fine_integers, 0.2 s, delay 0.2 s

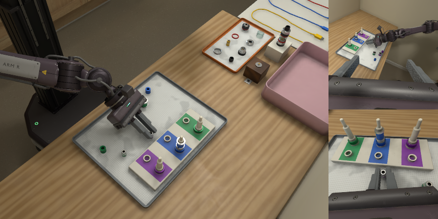R 668 -164 30, 79 8 -61, 10 -100 0, 12. L 535 185 316, 7 -89 -45, -96 -18 21, 110. Camera 952 -529 790, -32 49 -81, 81 59 4
66751,-16414,3013,-27811,-1345,-13621,1172,53515,18505,31617,17465,-12670,8543,11000

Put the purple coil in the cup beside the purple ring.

67563,-17838,5471,-27908,-1125,-13638,902,53507,18513,31617,17468,-12679,8550,11000
